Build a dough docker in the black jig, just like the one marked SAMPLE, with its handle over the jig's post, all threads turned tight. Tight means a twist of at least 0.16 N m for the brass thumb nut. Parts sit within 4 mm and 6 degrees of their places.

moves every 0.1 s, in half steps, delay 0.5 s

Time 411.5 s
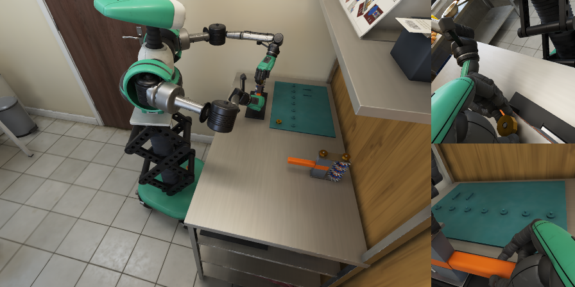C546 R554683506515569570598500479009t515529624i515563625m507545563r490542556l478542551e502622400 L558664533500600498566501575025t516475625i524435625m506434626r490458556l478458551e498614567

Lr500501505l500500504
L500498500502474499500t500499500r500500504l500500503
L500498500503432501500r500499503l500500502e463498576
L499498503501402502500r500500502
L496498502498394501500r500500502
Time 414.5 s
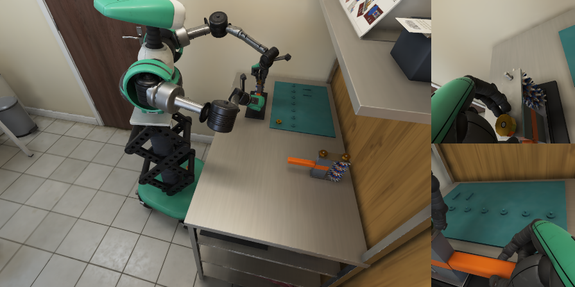C546 R554683506515569570598500479009t515530624i515563625m507545563r490542556l478542551e502622400 L559664533500600500539500408035t515478624i524428625m507428625r490460566l479461559e501599555

L500498500499560498500t500497500i500504500m500505500e491468527
L501498502500588500500t500501500i500505500m500500499
L501498502502604499500t500499500i500501500m500502499e478448546
L500500500499606498500t500492498i499503499m500504498r500500499l500500499
L499498498499606498500t501485496i499505498m500508497r500500497l500500497e470456561
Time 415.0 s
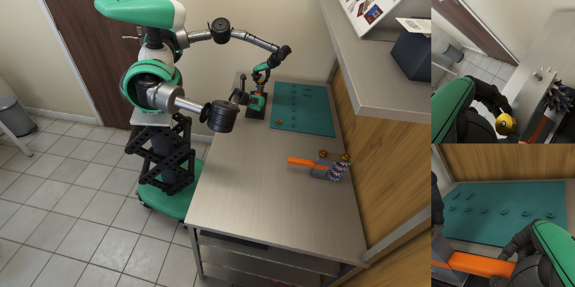C546 R554683506515569570598500479009t515530624i515563625m507545563r490542556l478542551e502622400 L559664533500600500572500431026t515475624i524433625m506434626r490460566l479461559e502602548

L499500498499606498500t501483496i499507498m499509497
L500498500499606498500t500484496i499506498r500500497l501500497e461470570
L498496501499606498500r499500497l501499498
L497498499500606500500l501499498
L498498501499604498500t498484495r500500497l500500498e451524591
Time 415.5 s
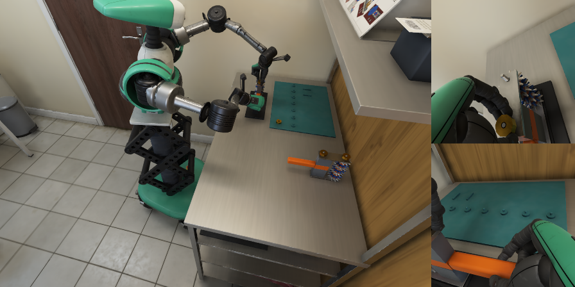C546 R554683506515570570598500479009t515530624i515563625m507545563r490542556l478542551e502622400 L559664533500600500492500400022t516473624i524437625m506436625r491460565l479461558e497590560

L498496501499604498500
L498496501499606498500r500499497l500500498e445526575
L500496500499600498500
L501494502497592499500
L501494502497584499500t498485496m501509497r500499498l500499499
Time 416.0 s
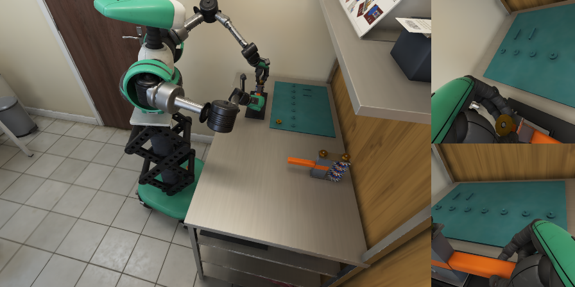C546 R554683506515569570598500479009t515530624i515563625m507545563r490542556l478542551e502622400 L559665532499600500414499450020t517472624i524437625m505436625r490460561l479460554e485588581

L501494502497580499500
L502494499497580499500e500552518
L502492499497582499500r499499499l500499499e509572509
L500492500497586499500e522578496
L501492502497592499500e532564480
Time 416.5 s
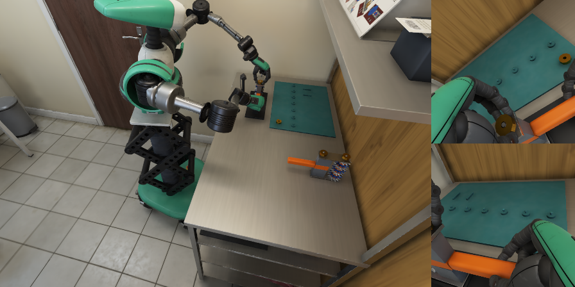C546 R554683506515570570598500479009t515530624i515563625m507545563r490542556l478542551e502622400 L558665532500600501406499534020t516472624i524437625m506436626r490459557l479460552e475595595

L500494500497600499500e549540459
L499494498499606498500
L500494500499608498500
L500494500499608498500t498490497i499504499m499507497e570504406
L500496500499608498500t500498500i500501500m500502500
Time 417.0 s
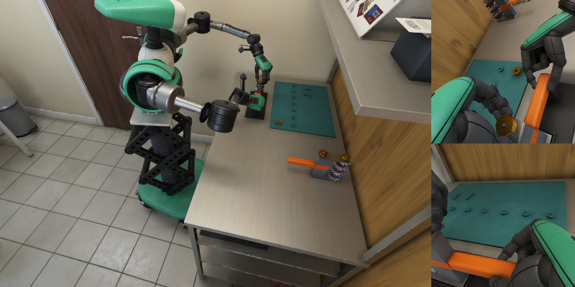C546 R554683506515570570598500479009t515530624i515563625m507545563r490542556l478542551e502622400 L558665533500600500455499589021t516472624i524437625m507436626r490458556l478458551e478611595

L499494498502596499500t500501500i500499500m500499500
L496496497503556501500t500501500i500499500m501498500
L497496499503520501500t499501500i500498500
L499498503t498501500i500497500m500497500
Lt498505499i500494500m500493499r500501502l500501501
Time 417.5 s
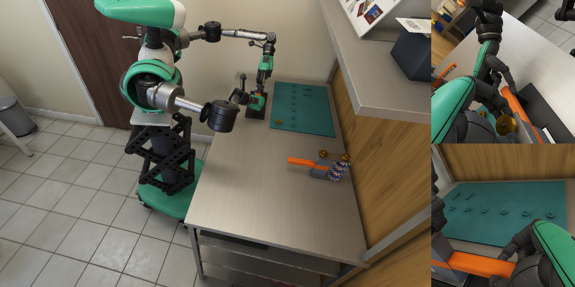C546 R554683506515570570598500479009t515530624i515563625m507545563r490542556l478542551e502622400 L559665533501600499546501589022t516473624i524437625m506435626r490457556l478458551e494615575

L500498500502500499500m499494499r501503503l501503503
Lt499503499i500496500r500502506l501502505
Lt499500500i500498500r500501504l501501503
Lr500500503l500500502
L500500500500498500500r500500502l500500502
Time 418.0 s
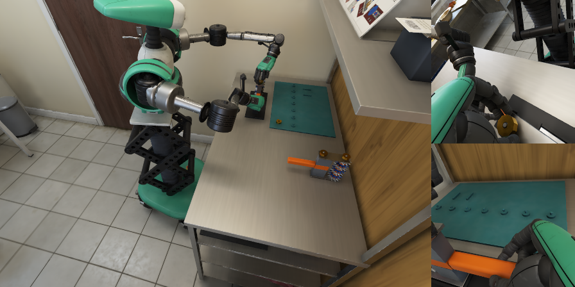C546 R554683506515570570598500479009t515530624i515563625m507545563r490542556l478542551e502622400 L558664533500600499567501574030t516476625i524432625m507431626r490458556l478459551e499615567

L500500500500470500500r500500502
L500500500501428502500m500501500r500500502e461498581
L498498501501402502500r500500502l501500502
L496498502501394502500r500500502
L497496499498392501500r500500502e428488590
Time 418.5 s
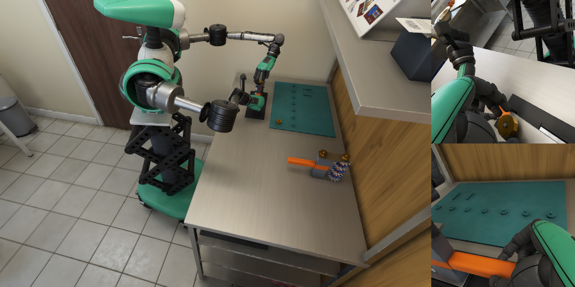C546 R554683506515570570598500479009t515530624i515563625m507545563r490542556l478542551e502622400 L558664533500600500567500574036t515479624i524428625m506427625r490460562l478461556e498614567

L499498498498392501500l500500501
L499498498498396501500
L499500498500402500500
L499500498500406500500e466470525
L499500498500410500500
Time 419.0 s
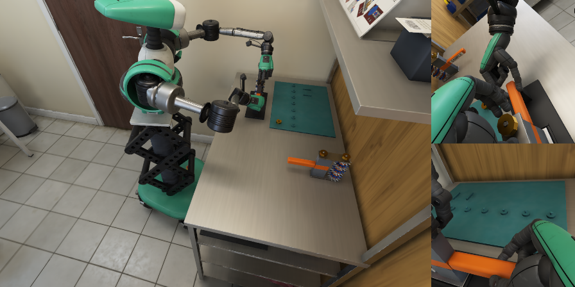C546 R554683506515570570598500479009t515530624i515563625m507545563r490542556l478542551e502622400 L559665533500600501493499600036t515479624i524428625m506428625r490460565l479461559e485613589

L499500498500412500500
L500502500500410500500e506494495
L502500499500402500500
L503500501500396500500
L503498501500394500500
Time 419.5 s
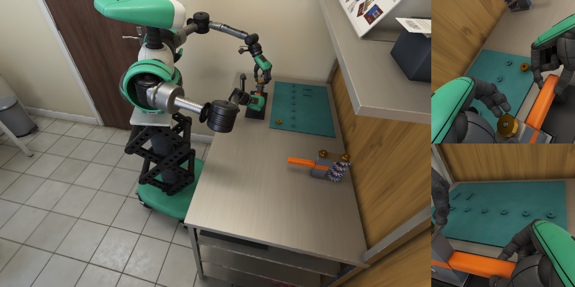C546 R554683506515570570598500479009t515530624i515563625m507545563r490542556l478542551e502622400 L559665533499600500419499559036t515479624i524428625m506428625r490460566l479461559e474607598

L503500501501392502500e559486438
L500500500502392504500
L500500500502392504500e560484418
L498504501502392504500
L500500500502392504500e549502414
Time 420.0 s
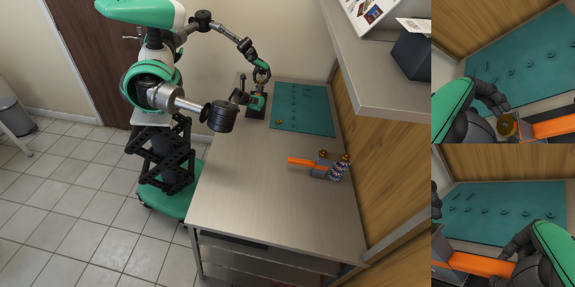C546 R554683506515570570598500479009t515530624i515563625m507545563r490542556l478542551e502622400 L559665532500600499403500476036t515479624i524428625m506428625r490460566l479461559e481605592

L497504499502392504500e541492411
L496502500502394504500e534472406
L497500499502394504500e525470406
L497498499499394503500e522482412
L500498500501394502500t500499500i500501500m500502500
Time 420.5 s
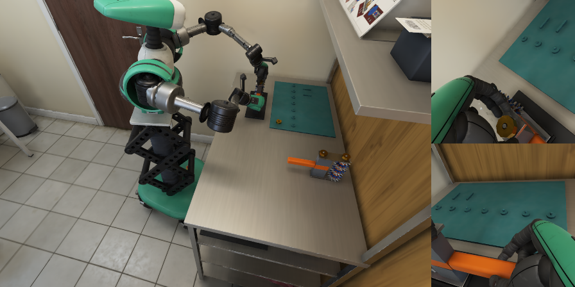C546 R554683506515570570598500479009t515530624i515563625m507545563r490542556l478542551e502622400 L559665533501600499464499407035t515479624i524428625m506428625r490460566l479461559e495603573

L500498500501412502500t500496500i500504500m500505500e511528450
L498500501499436503500m500505500
L498498501500478500500t500496500i500504500m500505500
L498502501500524500500t500497500i500504500m500505500e498486505
L501500502499564498500t500501500i500504500m500505500
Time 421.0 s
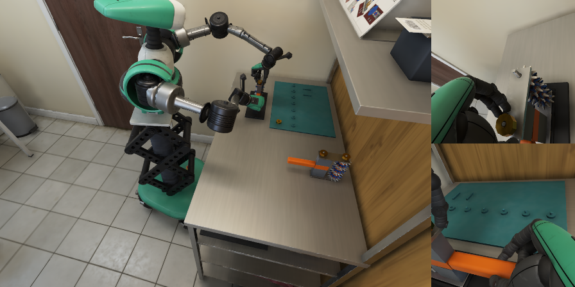C546 R554683506515569570598500479009t515530624i515563625m507545563r490542556l478542551e502622400 L559664533500600500557500418035t515479624i524428625m506428625r490460566l479461559e502600551

L500498500499590498500i500504500m500501500
L500498500499604498500t500499500i500499500m500501500e477450553
L500500500499606498500t501492498i499502499m500503498r500500499l500500499
L500498500499606498500t501485497i499506498m500507497r500500497l501500497e471456559
L500498500499606498500t501483495i499507498m500509496
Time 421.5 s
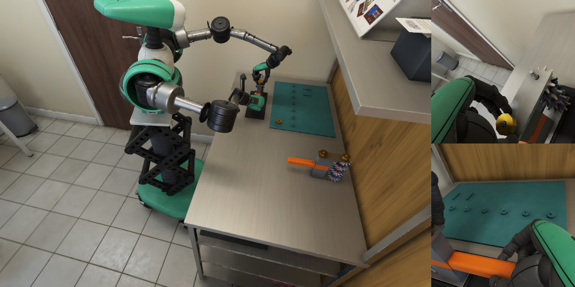C546 R554683506515569570598500479009t515530624i515563625m507545563r490542556l478542551e502622400 L559665533500600500561500421025t515475624i524435625m506436626r490460566l479461559e502599549

L500498500501606497500t500484496r500500497l501499497
L500498500499606498500r500500497l501499497e454478575
L497498499500606500500r500500497e451494582
L497496499500604500500r500500497l500500498e449522591
L500496500499604498500
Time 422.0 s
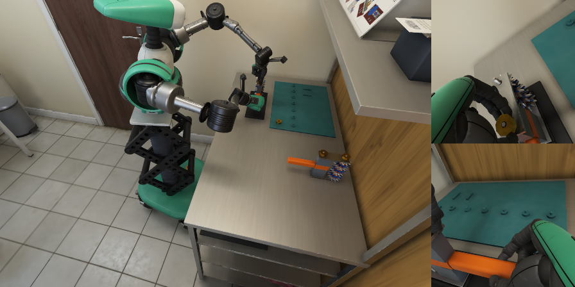C546 R554683506515569570598500479009t515530624i515563625m507545563r490542556l478542551e502622400 L559665533500600499471499404022t516473624i523437625m506436625r490460564l479461557e494588564

L500496500499606498500t499485496r500499497l500500498
L498494501499600498500e454522556
L500494500497590499500
L500494500497584499500r500499499l500499499
L502494499497582499500
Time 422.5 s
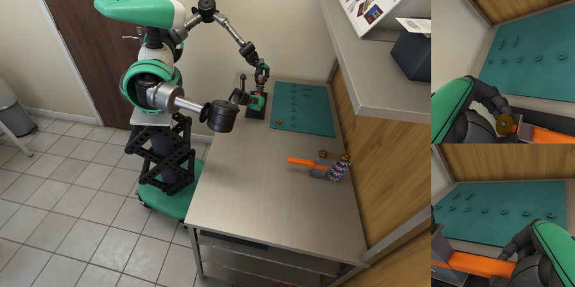C546 R554683506515570570598500479009t515530624i515563625m507545563r490542556l478542551e502622400 L559665532499600500405499468021t516473624i523436625m506436625r490460559l479460554e482590586

Re501500502 L502492499497580499500e499556516
L499492498497582499500t499485496r499499499l500499499e511576508
L498492501497588499500e519582498
L498492501498594496500e535558476
L499492498498602496500e552534455
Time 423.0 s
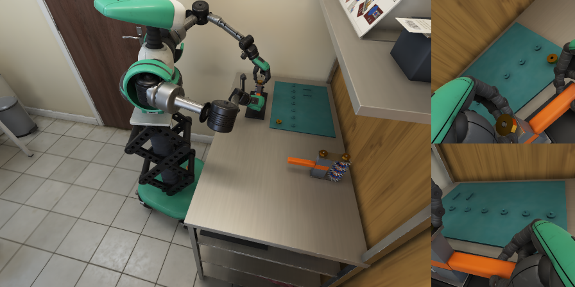C546 R554683506515570570598500479009t515530624i515563625m507545563r490542556l478542551e502622400 L558665532499600501412499548021t516473624i523436625m506436625r490459557l479459552e474597596

L500492500498606496500e562518439
L499494498499608498500e569512422
L502494499499608498500t499491498i500504499m500506498r500499500
L502494499501608497500t500499500i500501500m500501500r500499500
L497494499501592497500t500501500i500499500m500499500r500501500
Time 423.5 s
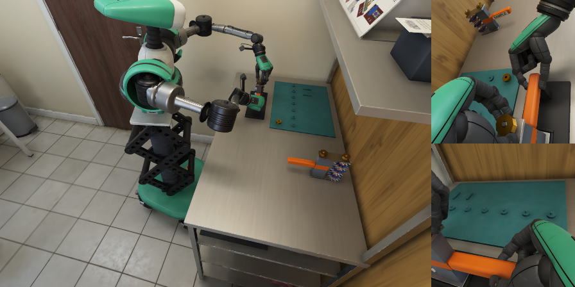C546 R554683506515570570598500479009t515530624i515563625m507545563r490542556l478542551e502621400 L558665533500600500474500596021t516473624i524436625m506436625r490458556l478458551e481612593

L497494499502552499500t500502500i499499500r500501500
Lt499501500i500498500m500498500
Lt499501500i500497500m500497500
Lt499504500i500495500m500493500r500501502l500501502
Li500495500r500501504l501502505
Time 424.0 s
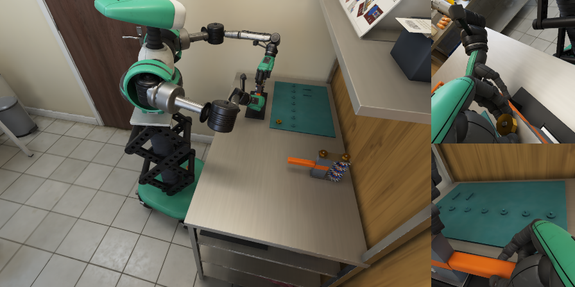C546 R554683506515570570598500479009t515530624i515563625m507545563r490542556l478542551e502622400 L558665533500600498561501579024t517474624i524435625m506435626r490458556l478458551e497615570

Lt499502500l500501504
Lr500500506l500501502
L500500500500474500500i500499500l500500502e487494528
L500500500501434502500r500500504
L499498503501404502500
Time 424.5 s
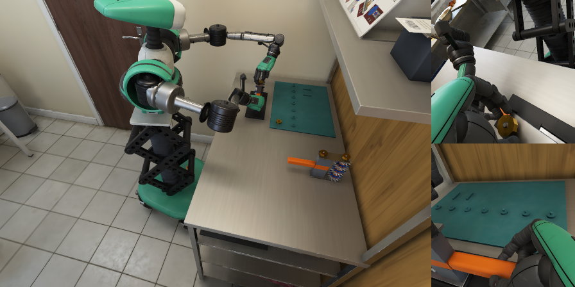C546 R554683506515570570598500479009t515530624i515563625m507545563r490542556l478542551e502622400 L558665533500600499567501574034t515479624i524430625m506429626r490459558l478460553e498615567

L496498502501394502500r500500502l500500502e431496605
L498496501500392500500
L497498499500392500500
L499498498498394501500l501500501e435478563
L499500498497400499500l501500501
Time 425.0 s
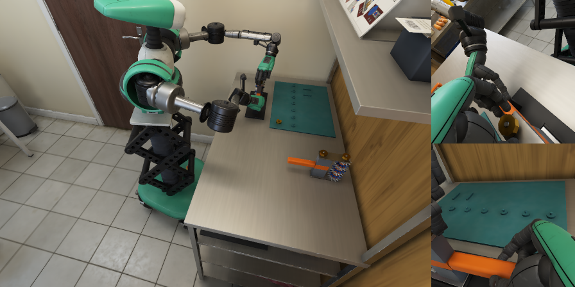C546 R554683506515569570598500479009t515530624i515563625m507545563r490542556l478542551e502622400 L559665533499600501533500594036t515479625i524428625m506427626r490460565l478460556e492615579

L499500498499406498500
L499498498500412500500l500501501
L499498498498414501500
L502500499498408501500
L502500499501402502500e525496479
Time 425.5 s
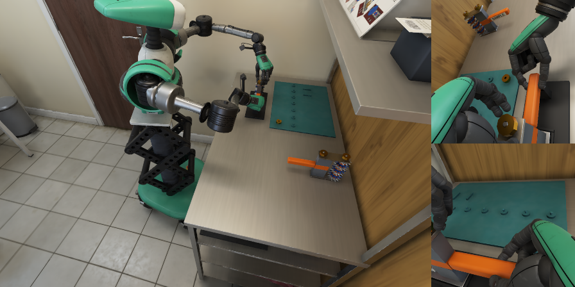C546 R554683506515569570598500479009t515530624i515563625m507545563r490542556l478542551e502622400 L558665533499600500443499582036t515479625i524428625m506427626r490459566l479460559e476610597

L502500499501398502500
L503500501501394502500
L503502501503392501500e561488437
L503500501503392501500
L500500500501392502500e559484420
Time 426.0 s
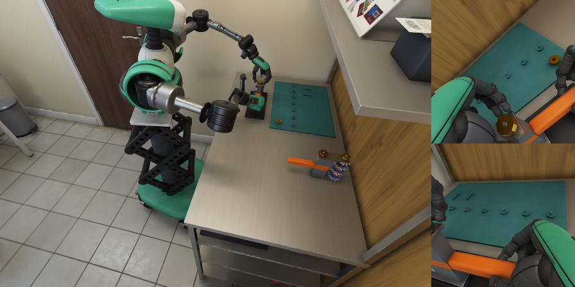C546 R554683506515570570598500479009t515530624i515563625m507545563r490542556l478542551e502622400 L558665532499600500401499515036t515479625i524428625m506427626r490459566l478461559e476606597

L500502500502392504500
L500500500502392504500e551502413
L497504499500392504500e542494413
L496502500500392504500e533472408
L496502500502394504500e525464406
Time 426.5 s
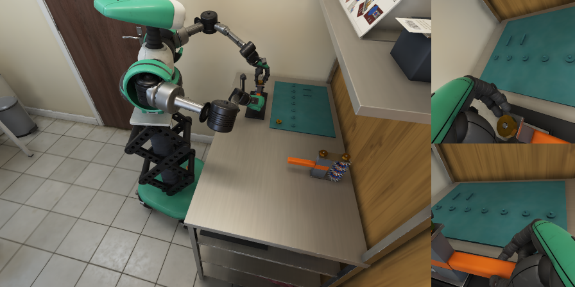C546 R554683506515570570598500479009t515530624i515563625m507545563r490542556l478542551e502622400 L559665533501600499430499428036t515479625i524428625m506427626r490459566l478461560e490603582

L497500499502394504500e521482410
L500500500501394502500t500498500m500501500e517510425
L500500500500410500500t500494500i500504500m500505500
L498500501498432501500m500506500
L498500501498474501500t500495500i500504500m500505500e506508484
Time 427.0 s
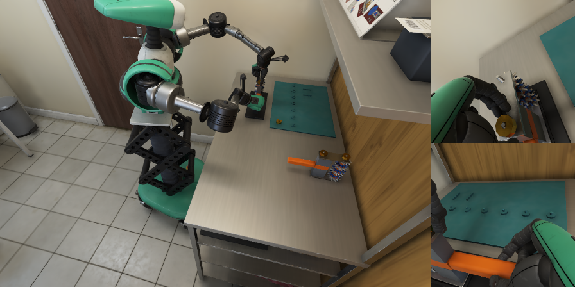C546 R554683506515570570598500479009t515530624i515563625m507545563r490542556l478542551e502622400 L559665533500600500520500402036t515479625i524428625m507428625r490459566l478461560e500599559

L500500500500520500500t501500500i500504500m499500500
L500500500500562500500t501500500m500498500
L499500503499588498500i500504501
L500500500499602498500t500497499i500499500m500501499e478452551
L500500500499606498500t500490498i500502499m500506499r500500498l501499499
